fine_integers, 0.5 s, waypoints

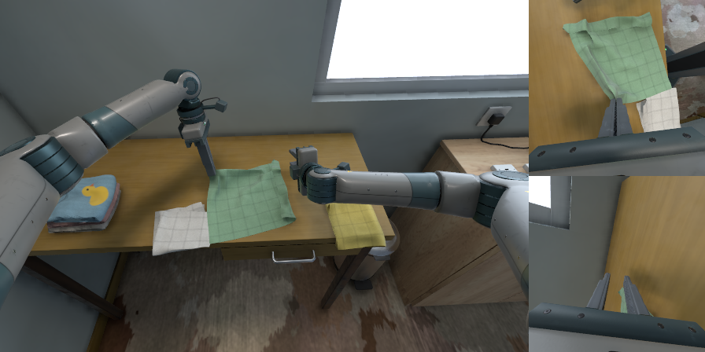R 728 -131 891, 86 11 -50, -49 -7 -87, 32. L 668 130 909, -24 -14 -96, -97 -1 24, 2. Base. Head -3 49. Camera 135 -4 1488, 65 -3 -75, -5 -100 0
72797,-13062,89051,-16649,14576,-8529,3184,66759,13004,90879,20513,-19998,-1055,211,0,0,0,-504,8509

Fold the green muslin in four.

71328,-15954,92893,-17504,17553,-7453,3184,66763,12964,90894,20510,-19995,-1059,0,4,2,1,-508,8508
